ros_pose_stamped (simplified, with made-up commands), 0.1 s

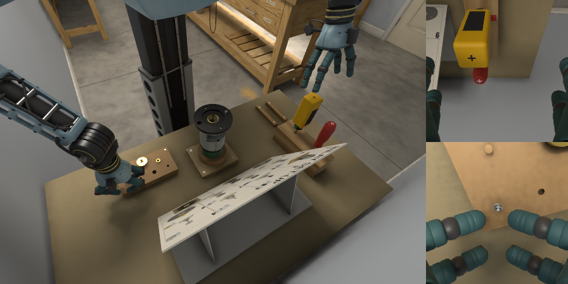R 269 -411 857, 0 0 -100, 50 87 0, 16, tips 19 -16 109, 19 16 109, -19 16 109, -19 -16 109. L 486 150 1095, 31 -6 -95, 19 98 0, 112, tips 19 66 131, 19 -66 131, -19 -66 131, -19 66 131. Base. Camera 631 -408 1442, -43 42 -80, 67 74 2
right_pose: {position: {x: 0.2691, y: -0.4110, z: 0.8568}, orientation: {x: 0.257, y: 0.966, z: 0.001, w: 0.000}}
right_gripper: {position: 0.0161}
right_thumb: {thumb_x: 0.0185, thumb_y: -0.0162, thumb_z: 0.1091}
right_index: {index_x: 0.0186, index_y: 0.0161, index_z: 0.1092}
right_middle: {middle_x: -0.0186, middle_y: 0.0156, middle_z: 0.1091}
right_ring: {ring_x: -0.0186, ring_y: -0.0160, ring_z: 0.1087}
left_pose: {position: {x: 0.4861, y: 0.1496, z: 1.0952}, orientation: {x: 0.096, y: 0.983, z: -0.016, w: 0.157}}
left_gripper: {position: 0.1117}
left_thumb: {thumb_x: 0.0190, thumb_y: 0.0660, thumb_z: 0.1314}
left_index: {index_x: 0.0186, index_y: -0.0659, index_z: 0.1313}
left_middle: {middle_x: -0.0186, middle_y: -0.0664, middle_z: 0.1313}
left_ring: {ring_x: -0.0186, ring_y: 0.0662, ring_z: 0.1314}
base: {forward: 0.0000, left: 0.0000, turn_left: 0.000}

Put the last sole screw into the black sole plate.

right_pose: {position: {x: 0.2695, y: -0.4109, z: 0.8541}, orientation: {x: 0.257, y: 0.966, z: 0.001, w: 0.000}}
right_gripper: {position: 0.0158}
right_thumb: {thumb_x: 0.0185, thumb_y: -0.0156, thumb_z: 0.1091}
right_index: {index_x: 0.0186, index_y: 0.0162, index_z: 0.1091}
right_middle: {middle_x: -0.0186, middle_y: 0.0158, middle_z: 0.1092}
right_ring: {ring_x: -0.0186, ring_y: -0.0152, ring_z: 0.1087}
left_pose: {position: {x: 0.4863, y: 0.1493, z: 1.0951}, orientation: {x: 0.096, y: 0.983, z: -0.016, w: 0.157}}
left_middle: {middle_x: -0.0186, middle_y: -0.0663, middle_z: 0.1313}
left_ring: {ring_x: -0.0186, ring_y: 0.0664, ring_z: 0.1314}
base: {forward: 0.0000, left: 0.0001, turn_left: 0.000}
